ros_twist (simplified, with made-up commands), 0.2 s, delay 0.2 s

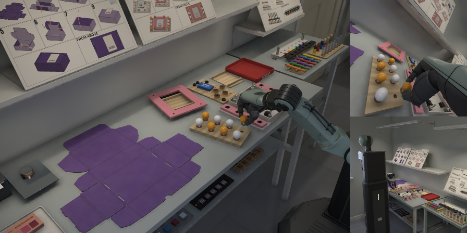R 282 -430 876, -10 -26 -96, -35 -89 28, 11, tips 18 34 148, 21 76 150, 8 53 81, -13 48 73. Base. Camera 1216 152 1623, -57 -59 -57, -71 71 -2

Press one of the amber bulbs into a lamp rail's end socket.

twist: {linear: {x: -0.206, y: -0.083, z: 0.000}, angular: {x: 0.02, y: 0.00, z: -0.41}}
gripper: {position: 0.000}
thumb: {thumb_x: 0.000, thumb_y: 0.000, thumb_z: 0.000}
index: {index_x: 0.000, index_y: 0.000, index_z: 0.000}
middle: {middle_x: 0.000, middle_y: 0.003, middle_z: -0.007}
ring: {ring_x: 0.000, ring_y: 0.004, ring_z: -0.012}
cmd_vel: {linear: {x: 0.000, y: 0.000}, angular: {z: 0.00}}
